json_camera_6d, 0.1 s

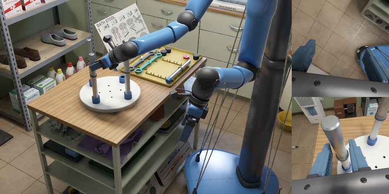R -237 -147 1669, -75 25 61, 44 -50 74, 35. L 140 121 1281, -29 83 48, 17 -45 88, 94. Base. Camera 1047, -1 -83 -56
{"right": {"position": [-0.237, -0.147, 1.669], "rotation": [-0.492, -0.829, -0.266, 0.442, -0.501, 0.744], "gripper": 0.035}, "left": {"position": [0.140, 0.121, 1.281], "rotation": [-0.942, -0.336, 0.008, 0.168, -0.449, 0.878], "gripper": 0.094}, "base": [0.000, 0.000, 0.000]}

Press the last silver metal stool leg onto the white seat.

{"right": {"position": [-0.211, -0.174, 1.650], "rotation": [-0.481, -0.857, -0.186, 0.513, -0.447, 0.733], "gripper": 0.035}, "left": {"position": [0.141, 0.121, 1.281], "rotation": [-0.941, -0.337, 0.007, 0.168, -0.449, 0.878], "gripper": 0.094}, "base": [0.000, 0.000, 0.000]}
